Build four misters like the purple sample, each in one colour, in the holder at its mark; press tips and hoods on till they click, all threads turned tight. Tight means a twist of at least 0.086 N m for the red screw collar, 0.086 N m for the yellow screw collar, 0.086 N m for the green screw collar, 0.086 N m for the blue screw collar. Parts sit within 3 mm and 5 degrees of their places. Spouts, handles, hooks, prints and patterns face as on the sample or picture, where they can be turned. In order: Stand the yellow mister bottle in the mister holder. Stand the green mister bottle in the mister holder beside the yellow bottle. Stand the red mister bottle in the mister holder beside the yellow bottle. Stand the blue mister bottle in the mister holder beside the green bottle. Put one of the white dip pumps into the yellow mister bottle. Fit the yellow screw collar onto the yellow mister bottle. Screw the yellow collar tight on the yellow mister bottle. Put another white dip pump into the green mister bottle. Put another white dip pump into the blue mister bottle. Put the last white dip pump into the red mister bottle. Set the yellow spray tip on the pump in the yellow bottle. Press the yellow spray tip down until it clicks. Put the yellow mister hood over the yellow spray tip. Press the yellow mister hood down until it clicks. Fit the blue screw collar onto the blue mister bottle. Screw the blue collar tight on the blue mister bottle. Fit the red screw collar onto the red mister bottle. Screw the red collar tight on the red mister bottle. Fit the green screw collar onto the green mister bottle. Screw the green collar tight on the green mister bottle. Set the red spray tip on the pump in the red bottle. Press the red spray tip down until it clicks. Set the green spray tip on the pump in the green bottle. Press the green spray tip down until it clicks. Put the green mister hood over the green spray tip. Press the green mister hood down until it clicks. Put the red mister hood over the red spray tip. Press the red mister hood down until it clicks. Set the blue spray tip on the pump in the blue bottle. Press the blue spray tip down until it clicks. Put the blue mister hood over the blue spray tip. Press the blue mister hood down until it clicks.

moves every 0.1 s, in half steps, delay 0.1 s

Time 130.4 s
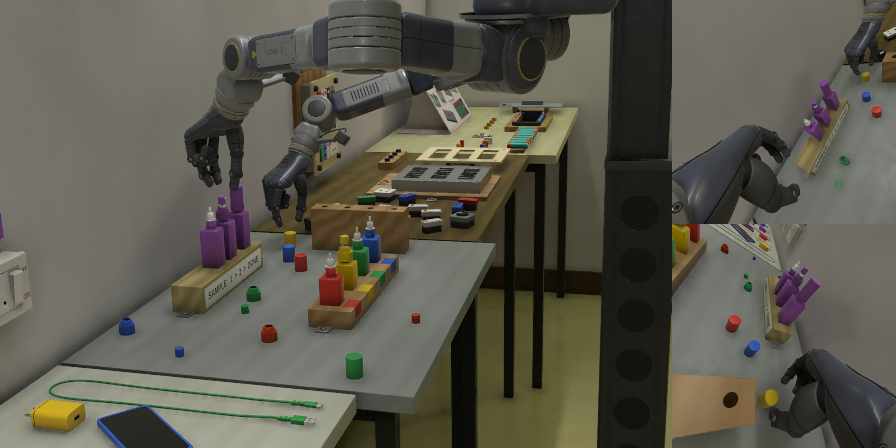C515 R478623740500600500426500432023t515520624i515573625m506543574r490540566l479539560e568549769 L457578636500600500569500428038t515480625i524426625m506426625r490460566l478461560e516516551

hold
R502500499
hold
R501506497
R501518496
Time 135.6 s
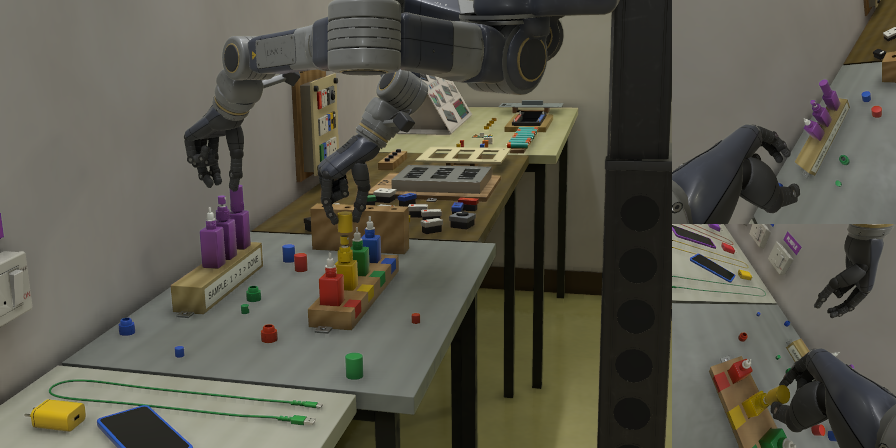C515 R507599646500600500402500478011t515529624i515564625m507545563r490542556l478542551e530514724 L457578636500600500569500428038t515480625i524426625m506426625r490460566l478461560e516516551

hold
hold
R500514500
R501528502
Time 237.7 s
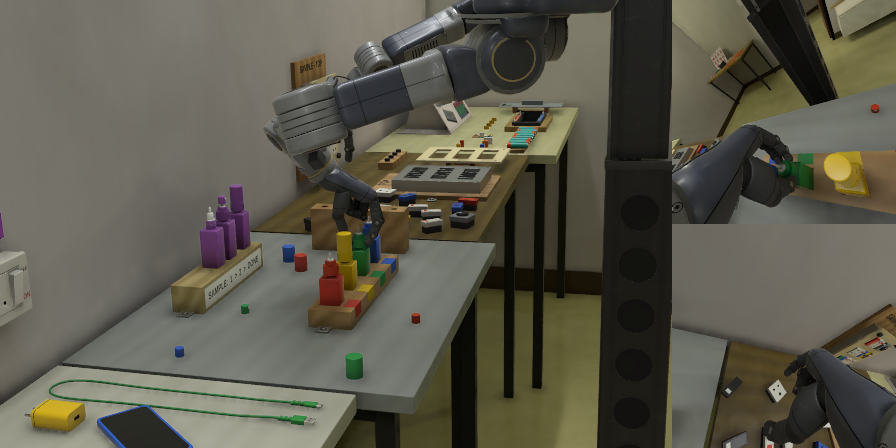C515 R503596777500600500431500572047t515504624i515589625m506543574r490540566l478539560e594516777 L513614666500600500401500487017t516468624i524437625m506436625r490458556l478459551e496546593

L501502497498600501500
L501502497499600503500e502472592
L503502495500600500500
L503502495500590500500e509482560
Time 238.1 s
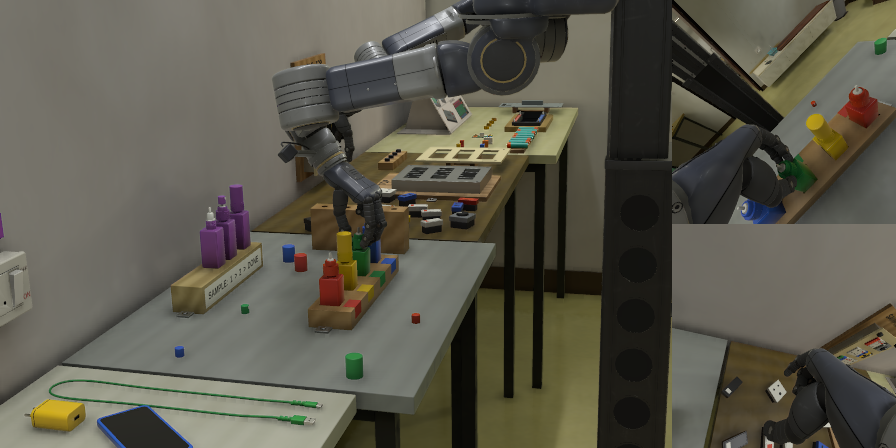C515 R503596777500600500431500572047t515504624i515589625m506543574r490540566l478539560e594516777 L513614666500600499419500558017t516469624i524437625m506436625r490457556l478459551e495541613

L501502496500570500500t498475491
L501502496500546500500
L501502496501522502500t493475490
hold
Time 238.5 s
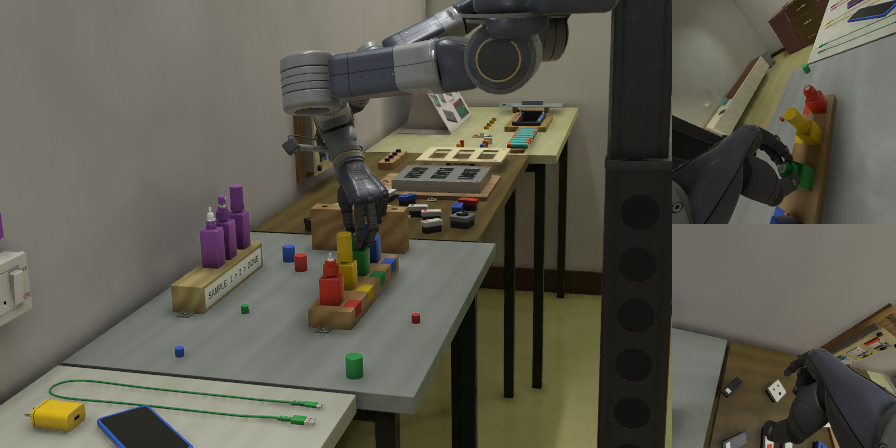C515 R504596777500600500431500572047t515504624i515589625m506543574r490540566l478539560e594516777 L513614666501600499460501591016t522469624i524437625m506438625r490457556l478459551e496538622

Lt491475490
hold
Lt494486496i499507498m500506498
L501500496t500499500i500501500m500501500
Lt500501500i500499500m500499500
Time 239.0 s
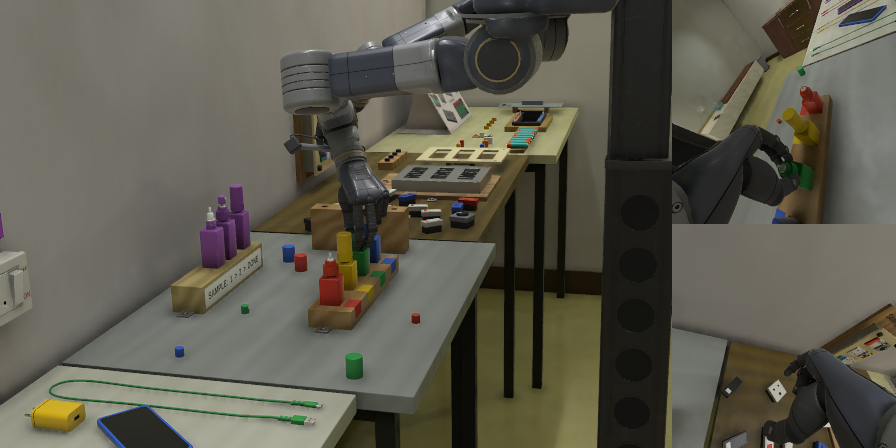C515 R503596777500600500431500572047t515504624i515589625m506543574r490540566l478539560e594516777 L513614666500600499462501593017t522469624i524437625m506438625r490457556l478459551e496538623

Lt500502500i500497500m500497500
L501490497t499503500i500496500m500496500
L501468497t498506500i500493500m500492500r500501502l500501501e497482499
L501446497t495508500i500493500m500492500r500502504l500501504e496466495
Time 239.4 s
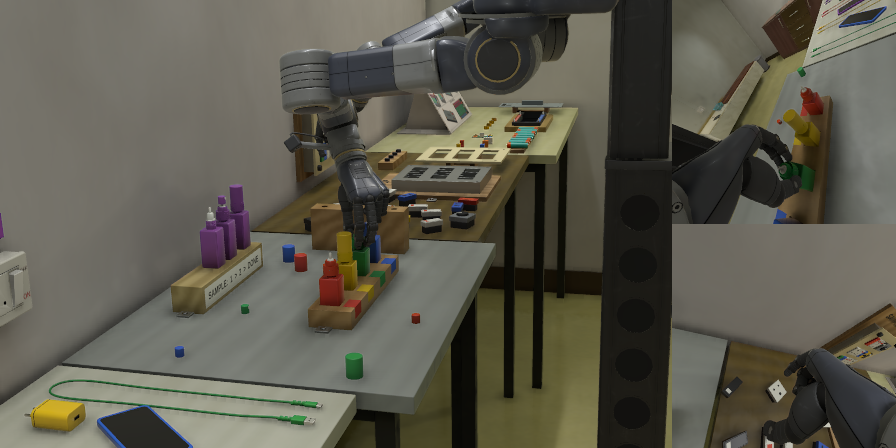C515 R503596777500600500431500572047t515504624i515589625m506543574r490540566l478539560e594516777 L513613665500600499462500593024t522473624i524433625m506434625r490457556l478459551e496538622

L501428497t495506500r501503505l500501503e496440499
L501432497t496503500r500501506l501501505e499440504
L501460497t497501500m501499500e501468504
L501484497r500500504l500500503
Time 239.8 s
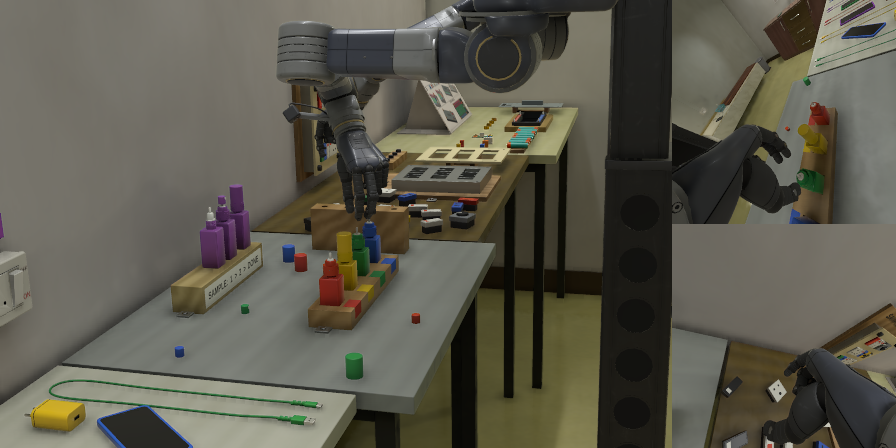C515 R503596777500600500431500572047t515504624i515589625m506543574r490540566l478539560e594516777 L513599666499600500462500593037t517479624i524427625m506427625r490460562l478460556e496527622

L501496497l500500502
Lr500500502
hold
Ll501500501
Lt500501500i500499500
Lt499507501i498491502m499509495
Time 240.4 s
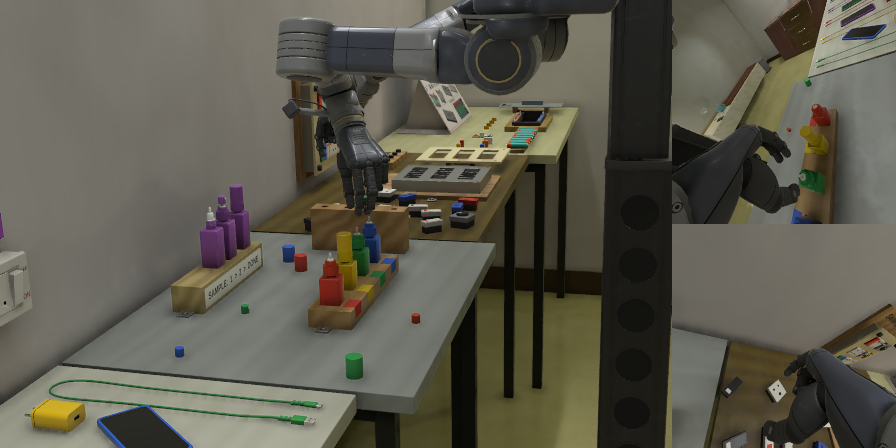C515 R503596777500600500431500572047t515504624i515589625m506543574r490540566l478539560e594516777 L513598666500600500462500593038t515480624i524427625m507427625r490460566l479461559e496525622

Lt499518501i495480501m498524479
Lt500526500i493473499m499526464
Lt501524498i494478497m501517461
Li496488497m501506476
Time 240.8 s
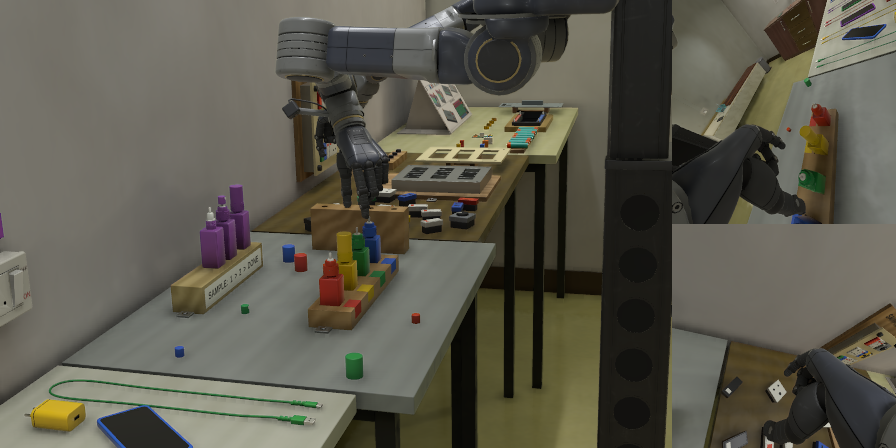C515 R503596777500600500431500572047t515504624i515589625m506543574r490540566l478539560e594516777 L513598666500600500462500593060t515503626i518402626m505454594r490460566l479460559e496525622

Lt500506498m501502490
Lm501500494
hold
L505498490t500488501i500507501
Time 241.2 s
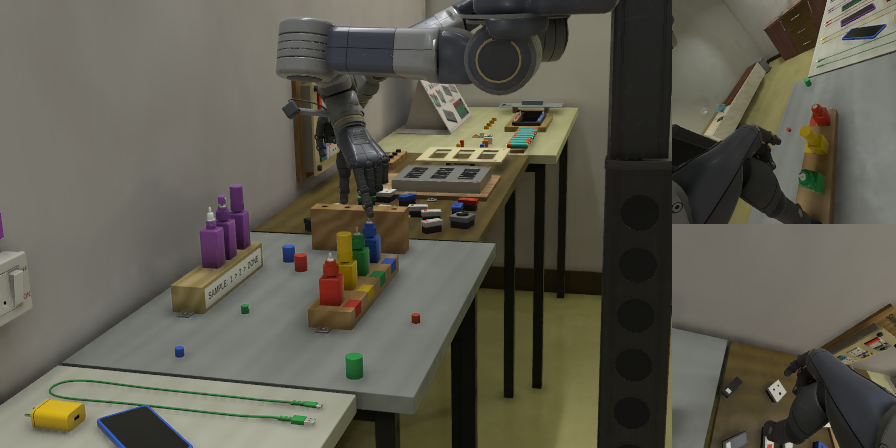C515 R503596777500600500431500572047t515504624i515589625m506543574r490540566l478539560e594516777 L513598666500600500462500593071t515512623i515394624m507457576r490460566l479460559e496525622

L514500472500502500500t500483502i500511502
L524502450500506500500t500485501i500513501
L534506430500510500500t500488500i500513500e492496456
L541510418500514500500t500489500i500511500e494494447
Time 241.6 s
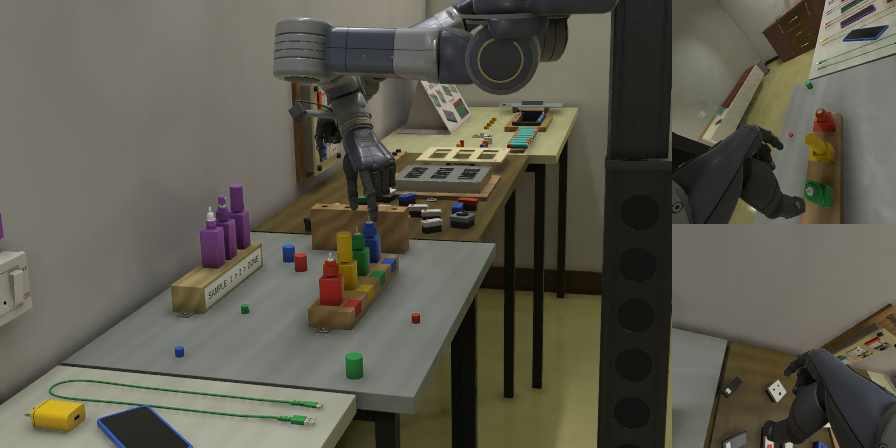C515 R503596777500600499431500572047t515504624i515589625m506543574r490540566l478539560e594516777 L516599658500600499465500594048t515495625i515408626m507456574r490460566l479460559e495525617

L542516413500518500500t500487500i500512500e494496449
L542520415499518498500t500488500i500512500e497504451
L543526417499518498500t500491500i500512500e499506458
L541536418499518498500t500492500i500511500e500516462
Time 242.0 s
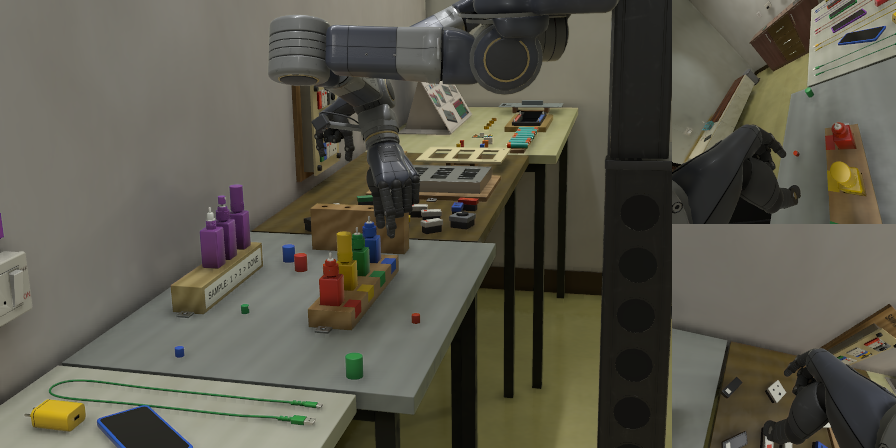C515 R504596777500600499431500572047t515504624i515589625m506543574r490540566l478539560e594516777 L526603640500600500478500597025t515480625i515424626m507456574r490460566l479460559e493524606

L536542423500518500500t500497499i500506499e498514469
L535558432500516500500t500500499i500502500
L529570447500516500500t500498499i500504499
L519570462500512500500t501487497i502513497m500500498r500500498l500500498
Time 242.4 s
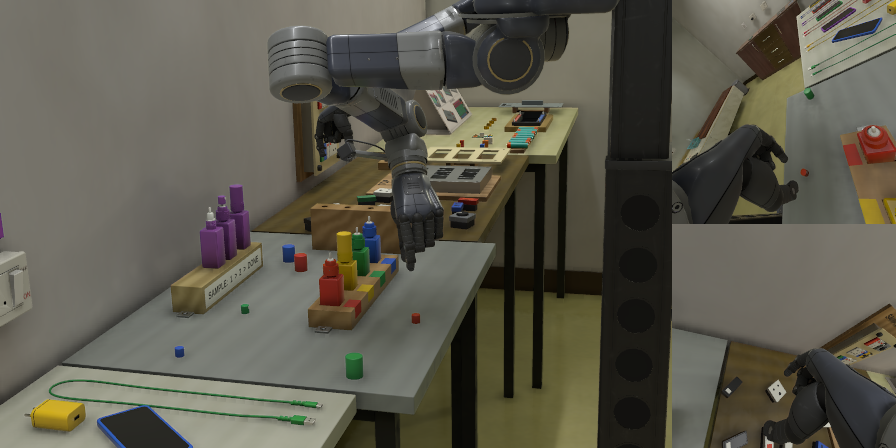C515 R504596777500600500431500572047t515504624i515589625m506543574r490540566l478539560e594516777 L533614624500600500491500600017t515476624i515431625m507456574r490460566l479460559e493529599

L508558480500508500500t500500501i499500500m499500500r500501500l500501500
L502540493t500494499i500506499m500500499r500500499l500500499
Lt499504502i498494502m500500501r500500501l500500501
L502502499
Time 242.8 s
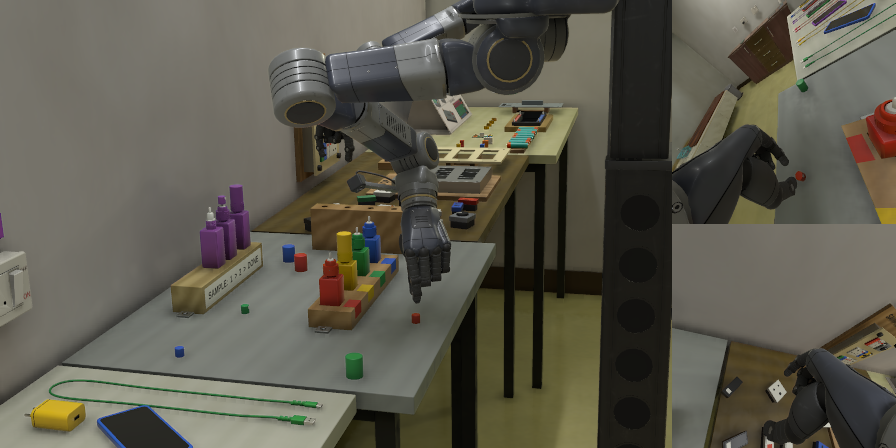C515 R503596777500600500431500572047t515504624i515589625m506543574r490540566l478539560e594516777 L535626621500600500496500600007t515470623i515438624m507456573r490460565l479461558e494537600

Li500495501
hold
hold
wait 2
Le505526475
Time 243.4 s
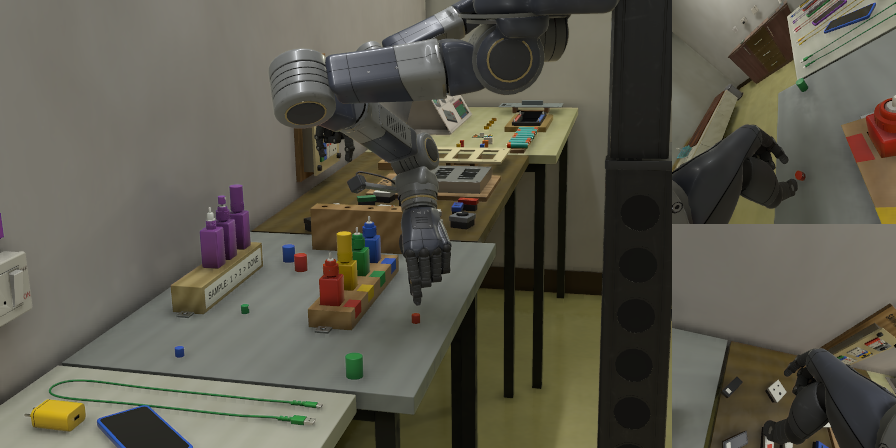C515 R503596777500600500431500572047t515504624i515589625m506543574r490540566l478539560e594516777 L535625621500600500496500600013t515473625i516433625m507456574r490460566l479461559e494537600

Le511552456
Le515556455
L501500497500500500500e518550463
Le512532477
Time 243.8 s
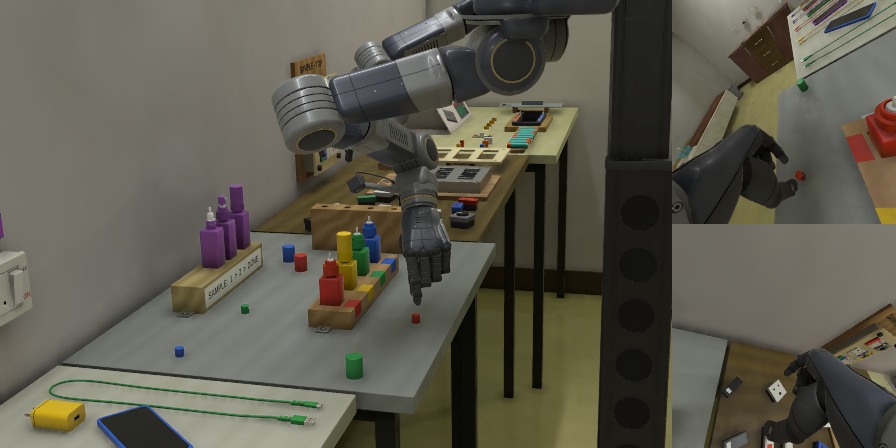C515 R503596777500600500431500572047t515504624i515589625m506543574r490540566l478539560e594516777 L535625621500600500496500600013t515473625i516433625m507456574r490460566l479461559e496546593

hold
hold
hold
hold
L501514497
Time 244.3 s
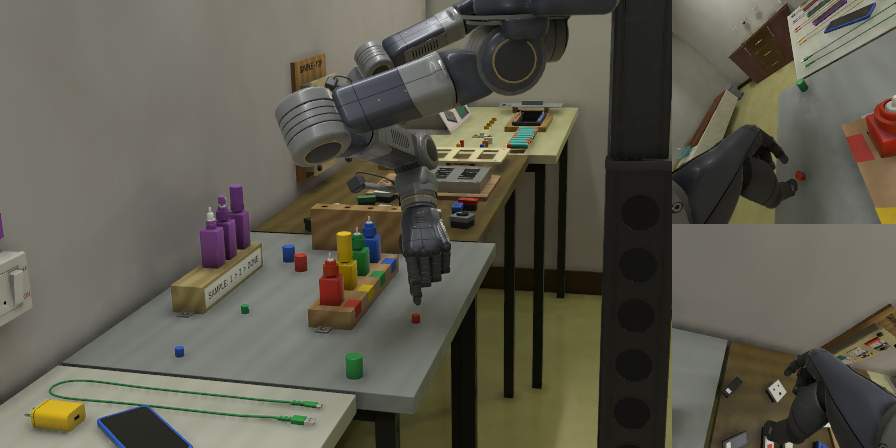C515 R503596777500600500431500572047t515504624i515589625m506543574r490540566l478539560e594516777 L535625621500600500496500600013t515473625i516433625m507456574r490460566l479461559e497550590

L501528497
L502532499
L502530499501500502500
L501524497
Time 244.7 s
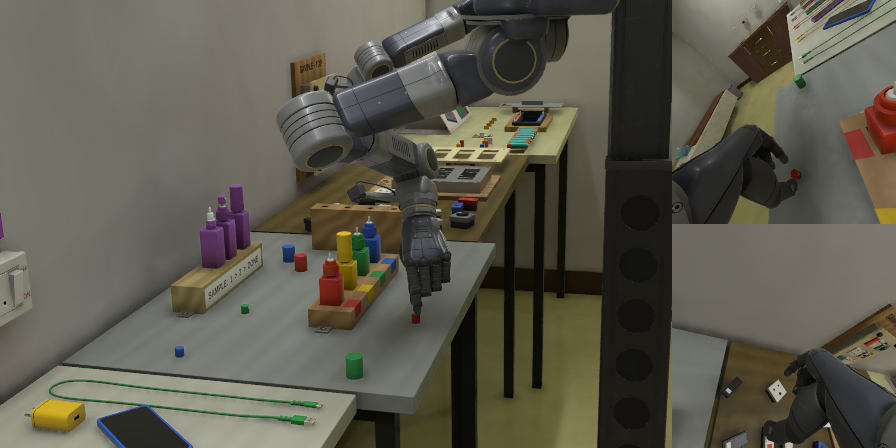C515 R503596777500600500431500572047t515504624i515589625m506543574r490540566l478539560e594516777 L535630621500600500496500600013t515473625i516433625m507456574r490460566l479461559e498552591

L501516497
L502508499
hold
hold
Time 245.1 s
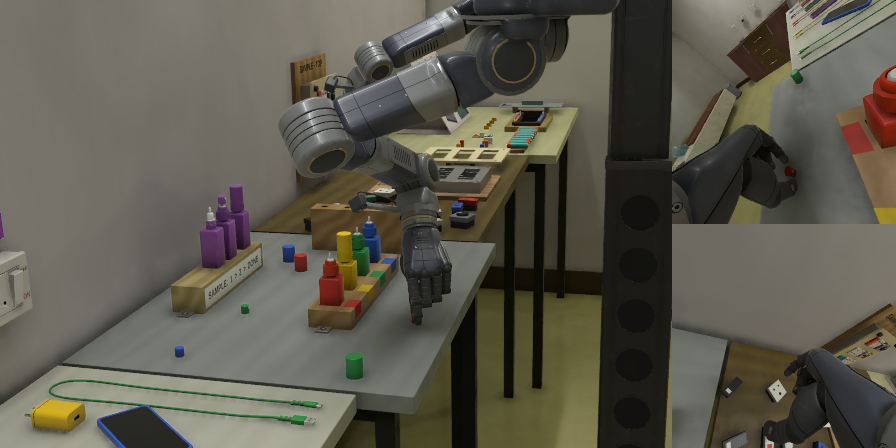C515 R503596777500600500431500572047t515504624i515589625m506543574r490540566l478539560e594516777 L535634621500600500496500600013t515473625i516433625m507456574r490460566l479461559e498554592

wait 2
L501500497t501493500i500505500
L499502498
Lt500493500i500505500
Lt499495500i500505500
Li500505500
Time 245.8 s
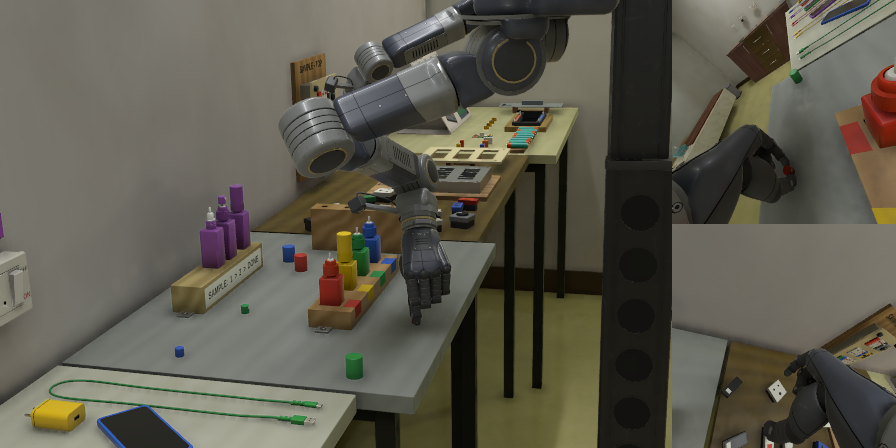C515 R503596777500600500431500572047t515504624i515589625m506543574r490540566l478539560e594516777 L535635621500600500496500600004t515466625i516438626m507456574r490460566l479461559e498554592

Lt500497499i500503499
Lt501493498i501505498m500500497r500500497l500500498
L501496497500498500500t501493497
L499478498500492500500t501492498i501507498m500500497r500500497l501500497
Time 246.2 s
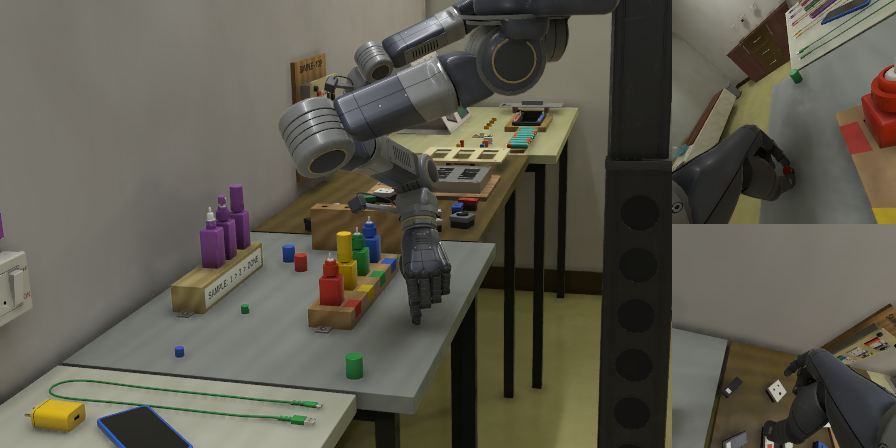C515 R503596777500600500431500572047t515504624i515589625m506543574r490540566l478539560e594516777 L535634621500600500496500600002t515465625i515440626m507456573r490460565l479461559e498554592

L499458498500482500500m500500497r500500497
L497450499500456500500m500500497r500500497l501499498
L492452501500432500500
L487456500500420500500m500500497r500499498l500499498e515480430
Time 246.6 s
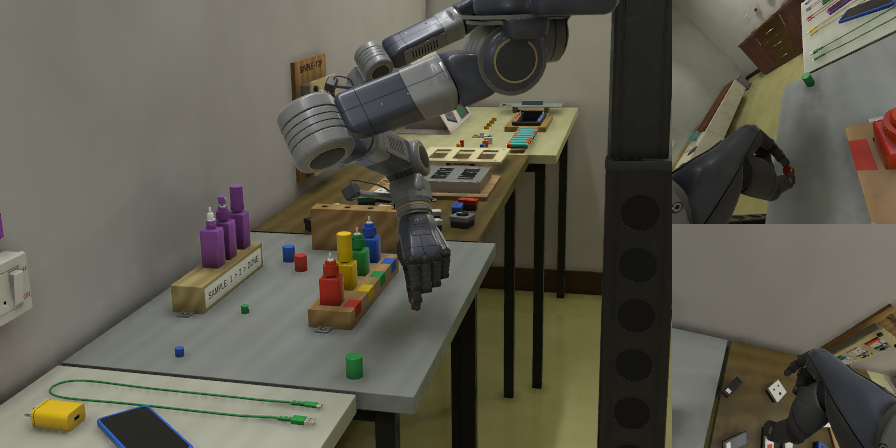C515 R503596777500600500431500572047t515504624i515589625m506543574r490540566l478539560e594516777 L534627621500600500478500598001t515464625i516440626m507456569r490460561l479460556e499552586

L485458500502416499500e514460432
L484460501502414499500e522466432
L480462502500414500500e533484426
L478462503500414500500e541494426
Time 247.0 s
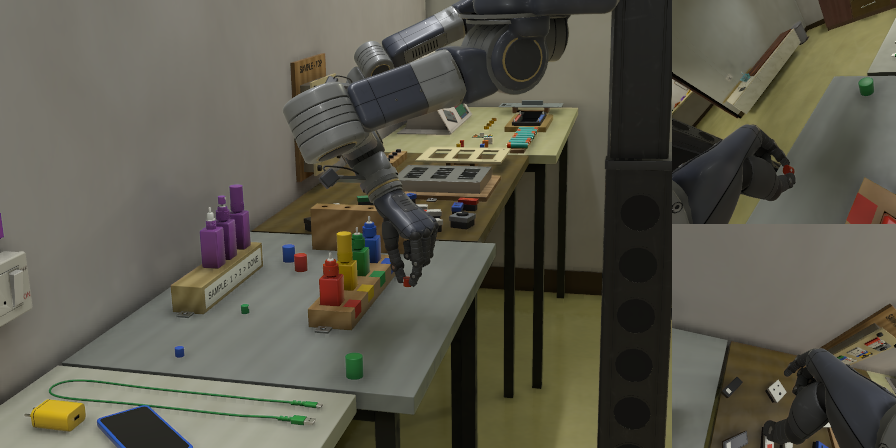C515 R503596777500600500431500572047t515504624i515589625m506543574r490540566l478539560e594516777 L531617622500600500425500566001t515464625i515440626m507456567r490459560l479459554e503545571

L474464504500414500500e545496431
L472466503500414500500e550496434
L472468505500414500500e558510437
L470470505500414500500
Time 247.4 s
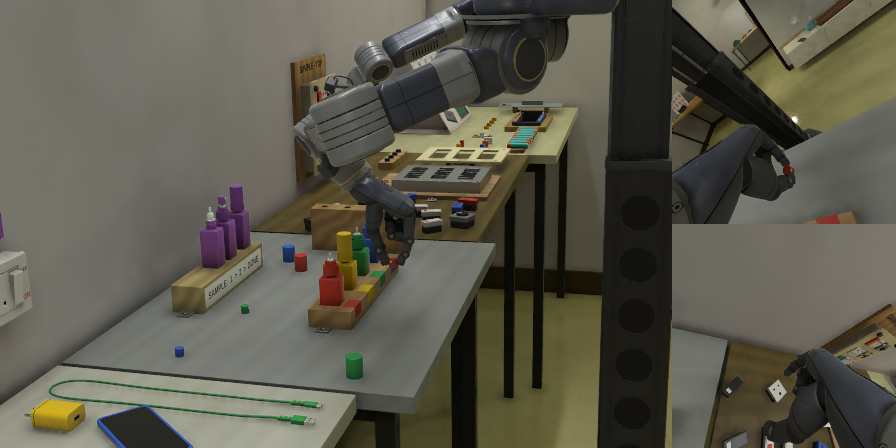C515 R503596777500600500431500572047t515504624i515589625m506543574r490540566l478539560e594516777 L525609623500600500400500505001t515464625i515440626m507456566r490459559l479459554e513544555

L468472506500414500500
L466472505501414502500e561502453
L464474507501414502500e559496456
L464478507500414500500e557498463
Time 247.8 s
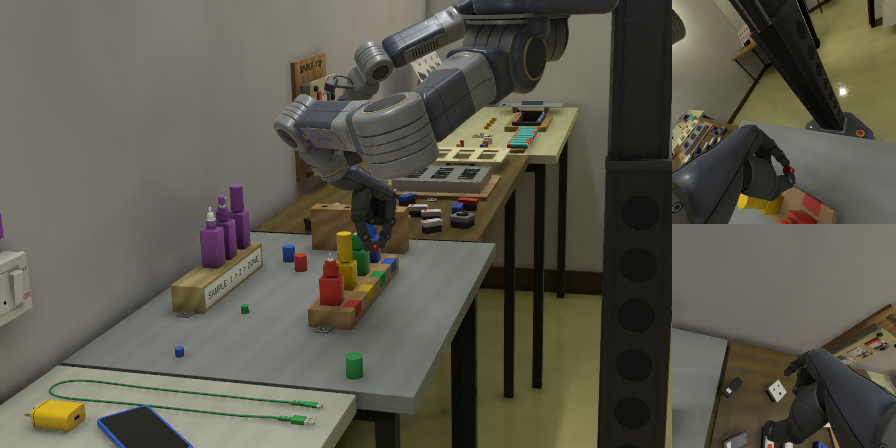C515 R503596777500600500431500572047t515504624i515589625m506543574r490540566l478539560e594516777 L518603624500600500418500442001t515464625i515440626m507456566r490459559l479459554e526546544

L462480506500414500500e555496468
L462482506500414500500e550488472
L460484506500416500500e539488479
L461490508500426500500e525490486
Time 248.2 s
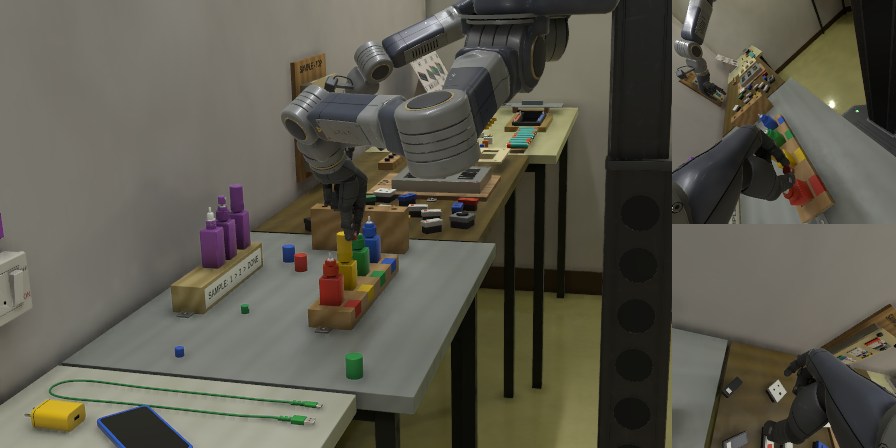C515 R503596777500600500431500572047t515504624i515589625m506543574r490540566l478539560e594516777 L509599626500600500471500404001t515464625i515440626m507456566r490459559l479459554e538545536

L461498508500440500500e508492493
L472514505500464500500e499496498
L488524502501486502500
L498516501501496502500
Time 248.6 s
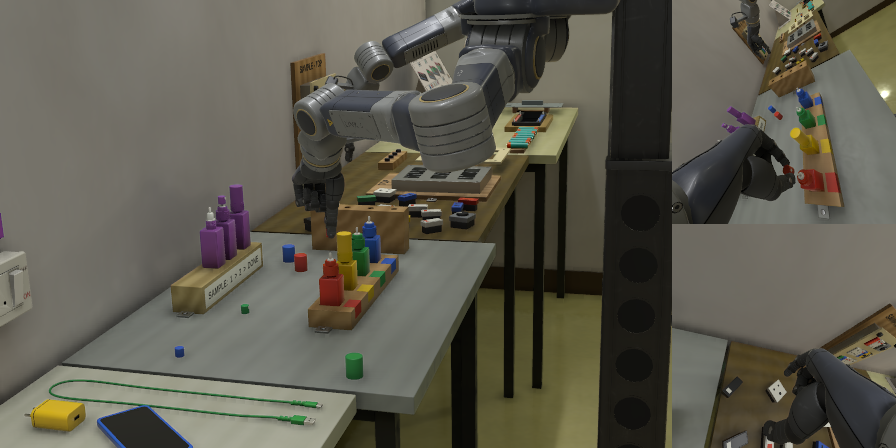C515 R503596777500600500431500572047t515504624i515589625m506543574r490540566l478539560e594516777 L501599627501600500515500401001t515464625i515440626m507456566r490459559l479459554e541543535

hold
L502500499
hold
hold
hold
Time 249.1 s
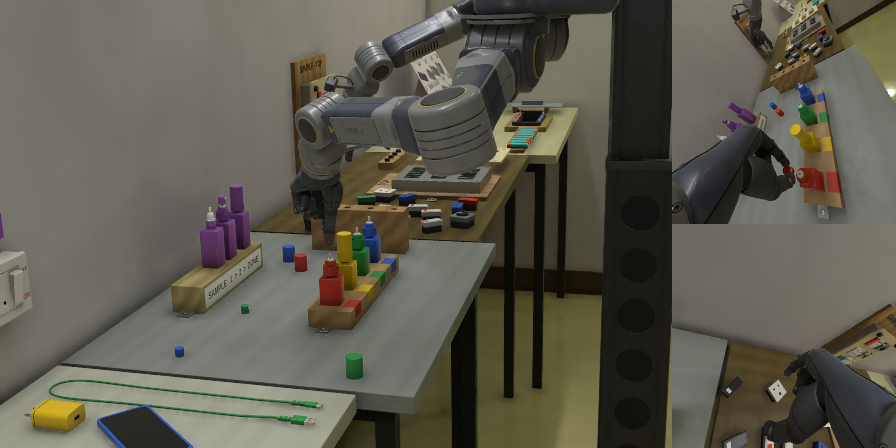C515 R503596777500600500431500572047t515504624i515589625m506543574r490540566l478539560e594516777 L500601627500600500517500401001t515464625i515440626m507456566r490459559l479459554e541544535

hold
hold
L502498499
hold
L502498499
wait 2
L504502499
L506506500502498499500
L506510500
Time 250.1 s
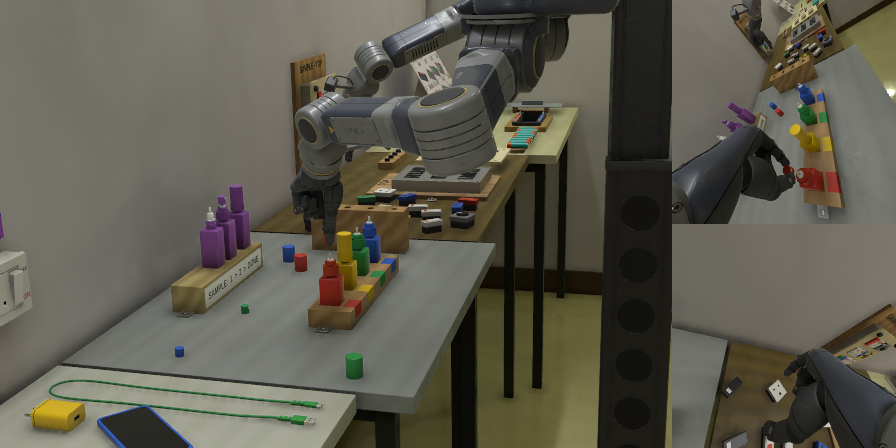C515 R503596777500600500431500572047t515504624i515589625m506543574r490540566l478539560e594516777 L500601627500600500517500401001t515464625i515440626m507456566r490459559l479459554e541544535

L504516499500500500500
L501518497t502493498r500499499
L502516499
L502512499
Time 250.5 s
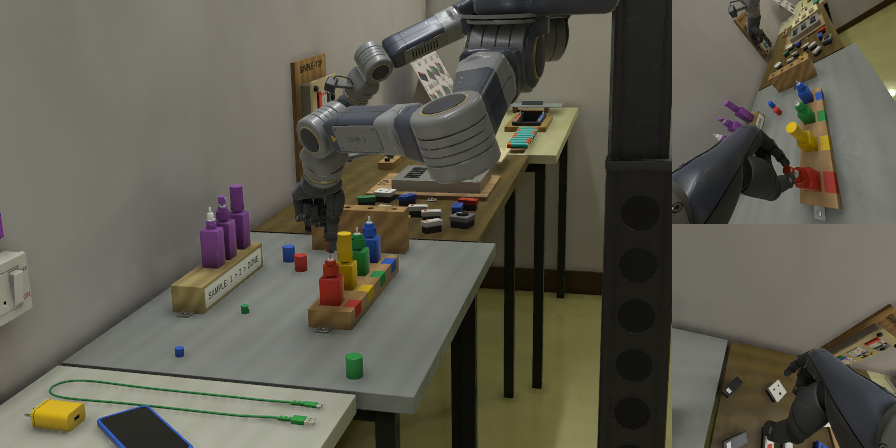C515 R503596777500600500431500572047t515504624i515589625m506543574r490540566l478539560e594516777 L501605627500600500517500401001t515464625i515440626m507456566r490459559l479459554e542546535

L502508499
hold
hold
hold
L502498499500504500500
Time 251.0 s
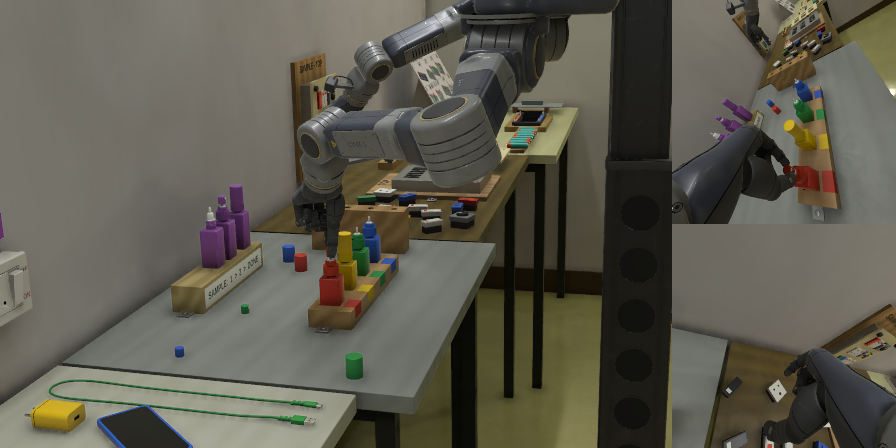C515 R503596777500600500431500572047t515504624i515589625m506543574r490540566l478539560e594516777 L501606627500600500517500401001t516464625i515440626m507456566r490458559l479459554e542547535

L502498499500510500500
hold
L502500499
hold
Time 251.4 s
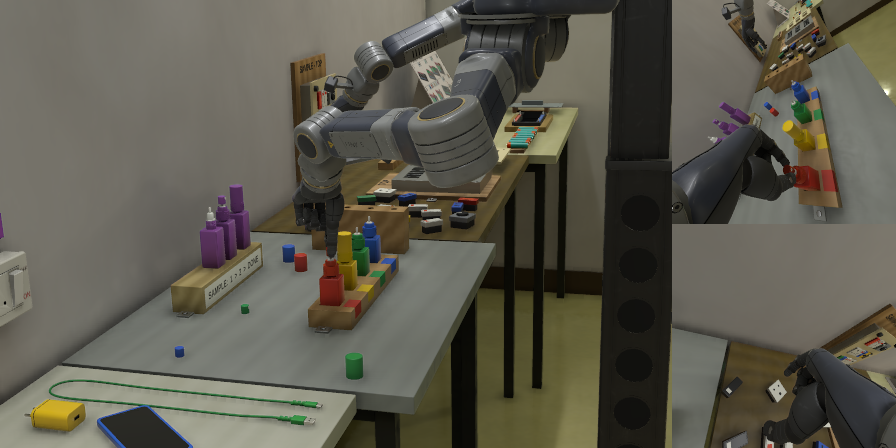C515 R503596777500600500431500572047t515504624i515589625m506543574r490540566l478539560e594516777 L501606628500600500513500401001t516464625i515440626m507456566r490458559l479459554e541547536

hold
Lt500495499i501505499
Lt500498500i500502500
Lt500501500i500499500
Lt500502500i499498500
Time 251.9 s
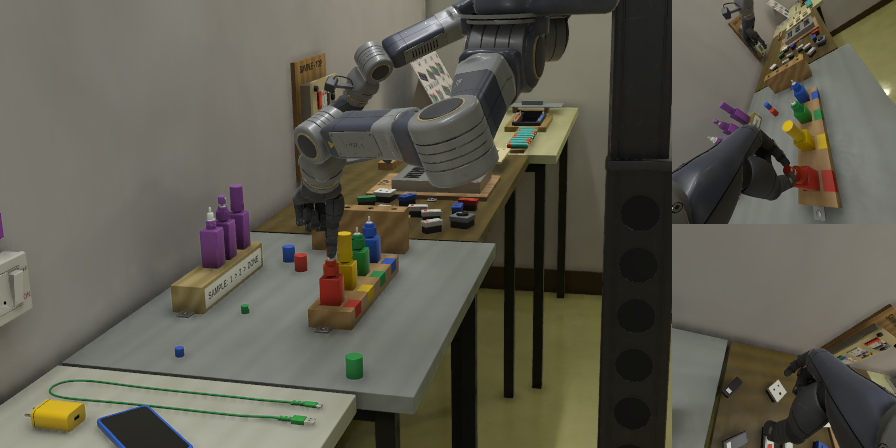C515 R503596777500600500431500572047t515504624i515589625m506543574r490540566l478539560e594516777 L501606628500600500513500401002t516465625i515439626m507456566r490458559l479459554e541547536

Lt500503499i499497499
Lt501504500i500496500
Lt500506500m500501503r500501503l500501502
Lm500500505r500501505l500501504
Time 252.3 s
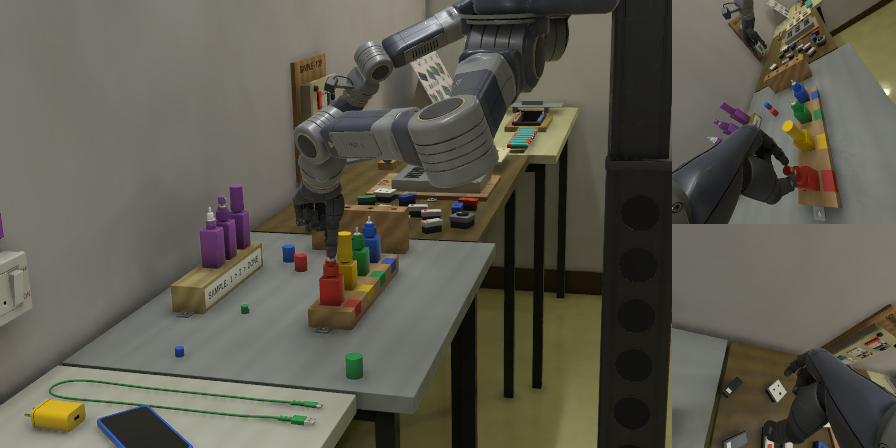C515 R503596777500600500431500572047t515504624i515589625m506543574r490540566l478539560e594516777 L501606628500600500513500401008t516469625i515435626m507456566r490458559l479459554e541547536

Lt499502500m500500505l500501504
Lm499500504r500500504l500501503
L502498499l500500502
L502488499m500500502
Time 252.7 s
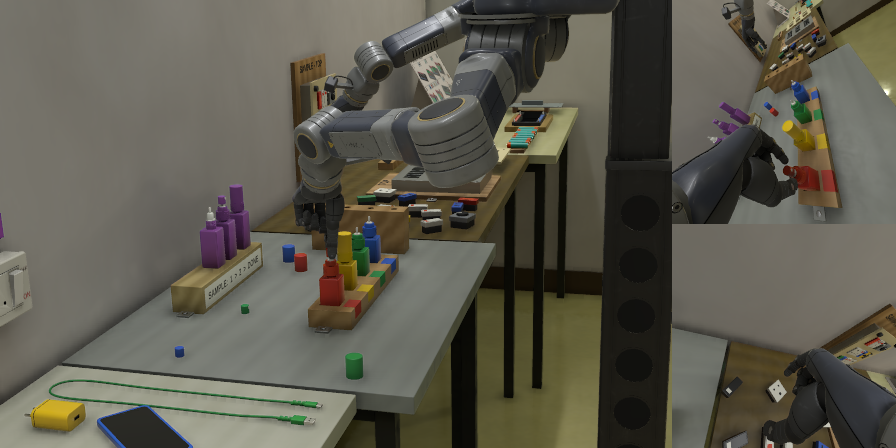C515 R503596777500600500431500572047t515504624i515589625m506543574r490540566l478539560e594516777 L501606628500600500513500401012t515472625i515434626m506457572r491459565l478461558e541547536

L502478499
L502478499
L502482499
L502490499t500500499
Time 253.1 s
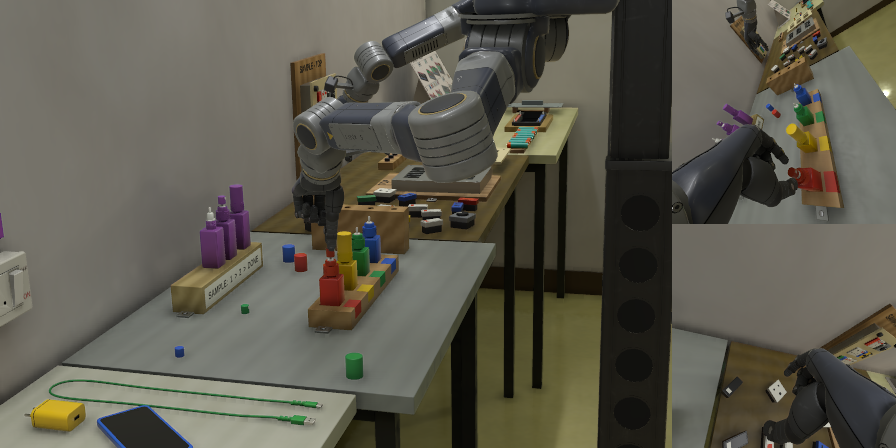C515 R503596777500600500431500572047t515504624i515589625m506543574r490540566l478539560e594516777 L501602628500600500513500401012t515472625i515434626m507457574r491459566l478461559e541546535

hold
hold
hold
L500510500t500501500i500499499e494498502
L501520502
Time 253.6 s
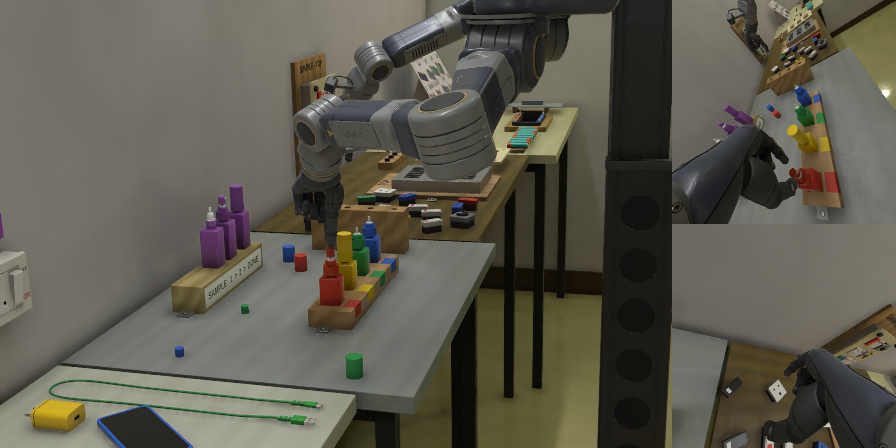C515 R503596777500600500431500572047t515504624i515589625m506543574r490540566l478539560e594516777 L501602628500600500513500401012t515472624i515434626m507457574r491459566l478461559e541545535

L503520501
L503514501
hold
hold
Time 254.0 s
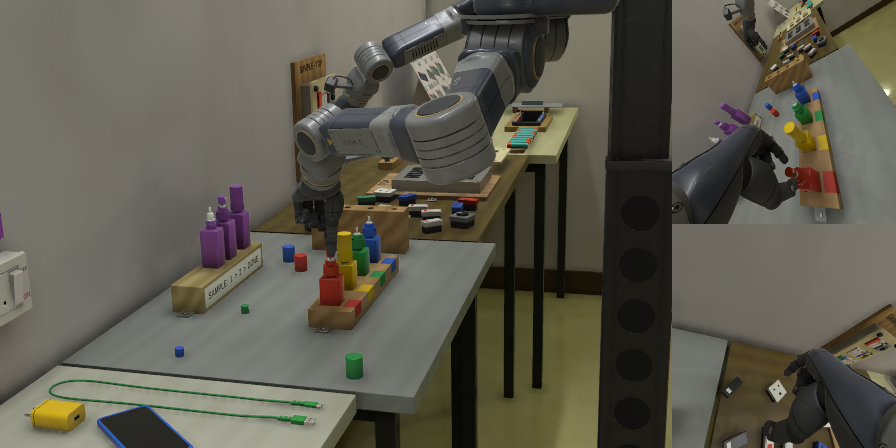C515 R503596777500600500431500572047t515504624i515589625m506543574r490540566l478539560e594516777 L500606628500600500513500401013t515473624i516433625m507457574r491459566l478461559e541546536

hold
L502502499t500496500i500503500
hold
Lt500496500i500503500
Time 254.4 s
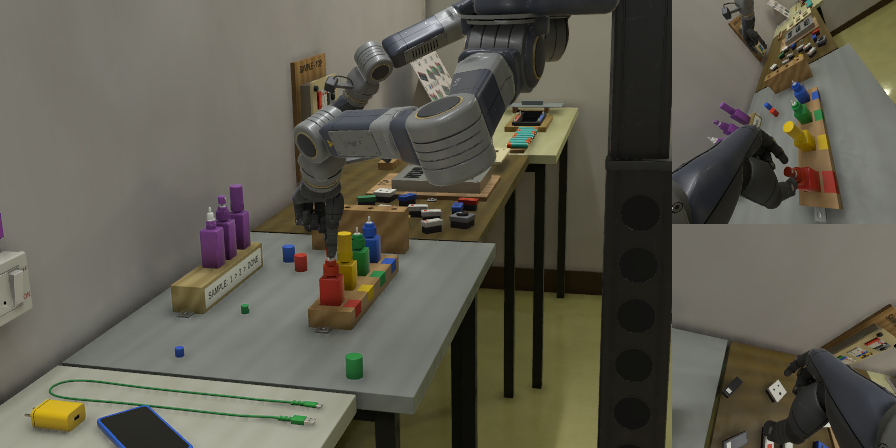C515 R503596777500600500431500572047t515504624i515589625m506543574r490540566l478539560e594516777 L501606628500600500513500401009t515470624i516435625m507457574r491459566l478461559e541547536

Lt500497500i500503500
Lt500497500i500503500
Lt500497500i500503500
Lt500497500i500503500
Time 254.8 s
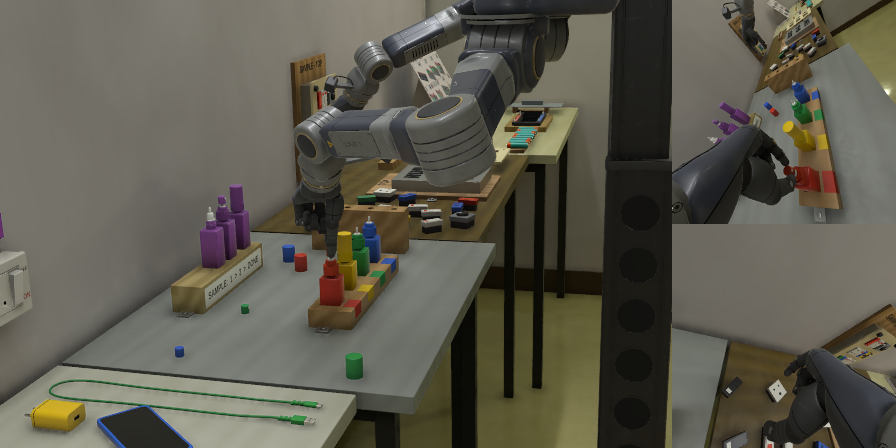C515 R503596777500600500431500572047t515504624i515589625m506543574r490540566l478539560e594516777 L501606628500600500513500401004t515467624i516438625m507457574r491459566l478461559e541547536

Lt499496500i500504500
L499500498500504500500t500499500i500501500
L499500498500506500500t501495498i501504498m500500498r500500499l501500499
L502500499500506500500m500500497r499500497l501500497
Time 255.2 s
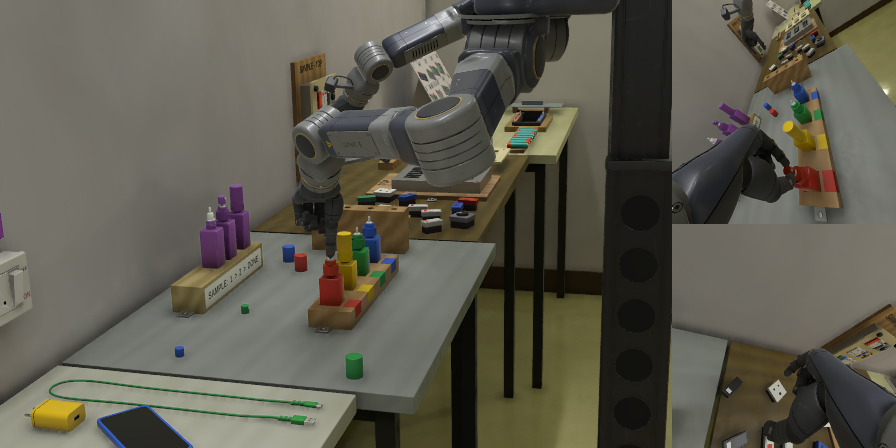C515 R503596777500600500431500572047t515504624i515589625m506543574r490540566l478539560e594516777 L500606628501600500511500401003t515466625i516440625m507457574r491459565l478461559e541547536

L503500501500506500500t501494498i501506498m500500497
L502498499500504500500i500506499m500500497r500500497l500500498
Lt500495499m500500497r500500497l500500498
Lm500500497
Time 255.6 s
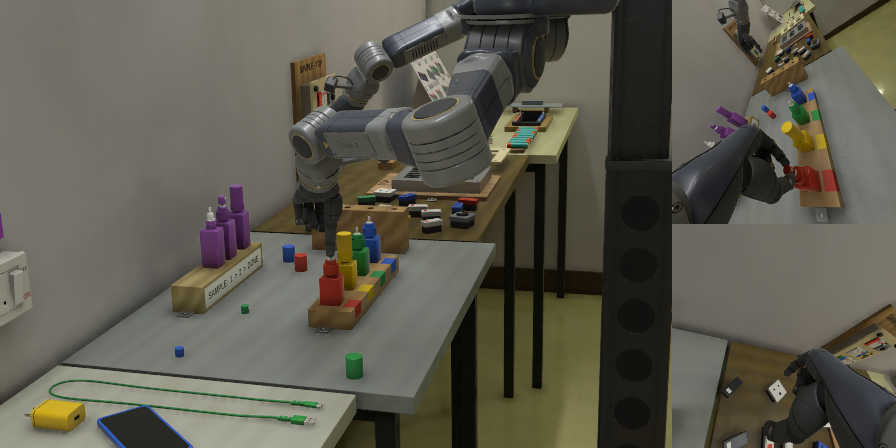C515 R503596777500600500431500572047t515504624i515589625m506543574r490540566l478539560e594516777 L500606628501600500507500400002t515465624i516440625m507456570r490459562l479461556e540547536

L502500499
Lt501494499m500500498r500499498l500499499
L504500499500492500500
L503500497500486500500
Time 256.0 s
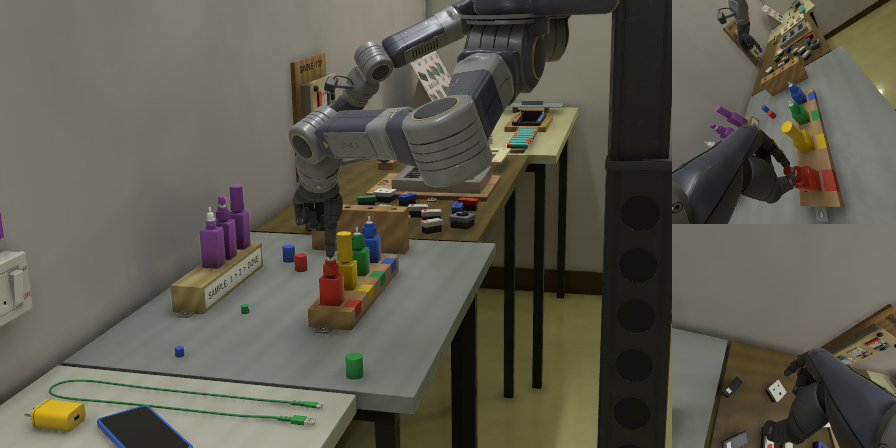C515 R503596777500600500431500572047t515504624i515589625m506543574r490540566l478539560e594516777 L500606628501600500510500400002t515465624i516441625m507456567r490459559l478460554e540547536

L503500497500490500500
hold
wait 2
Lt500497499i500502499
Lt500501500i500501500
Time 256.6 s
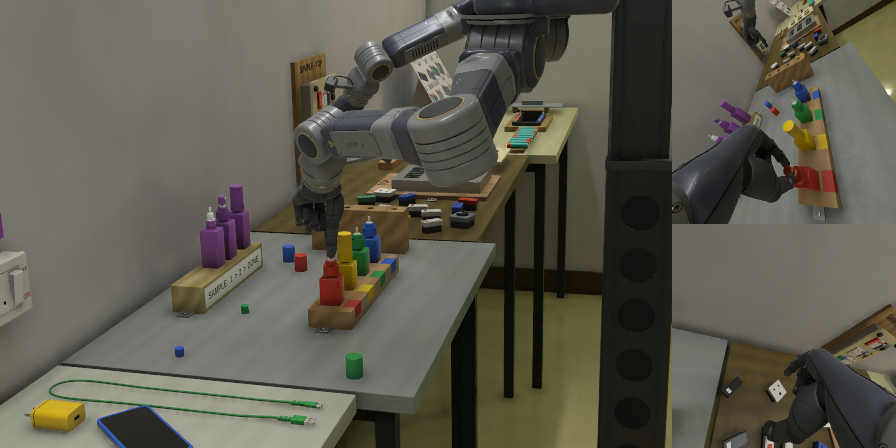C515 R503596777500600500431500572047t515504624i515589625m506543574r490540566l478539560e594516777 L501606628501600500514500401002t515465625i516441625m507456567r490459559l478460554e541547536

Lt500502500i500499500
Lt500503500i500497500
Lt500503500i499496500
Lt500505500i499495500m500500502r500500502l500500501
Lt500503500i500498500m500501503r500502503l501501503
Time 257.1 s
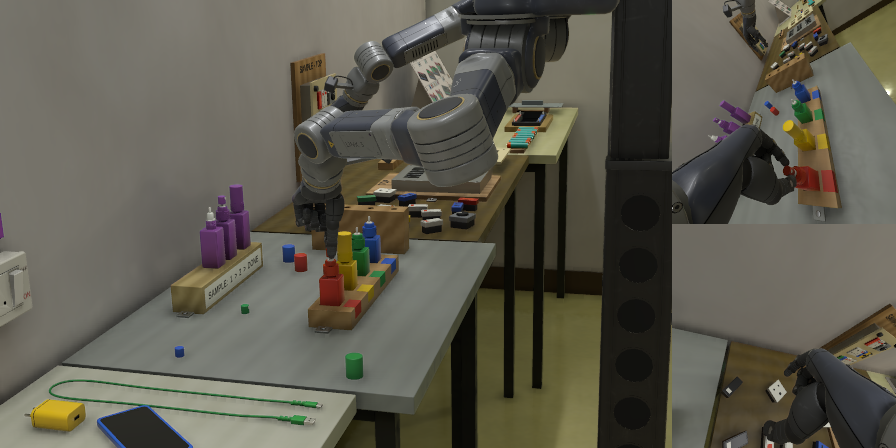C515 R503596777500600500431500572047t515504624i515589625m506543574r490540566l478539560e594516777 L501606628501600500514500401008t515469625i515437625m507456567r490459559l478460554e541547536

Li500499500m500502504r500502503l501501504
Lm500501504r500501503l501501504
Ll500500502
L502492499r500500502l500500502
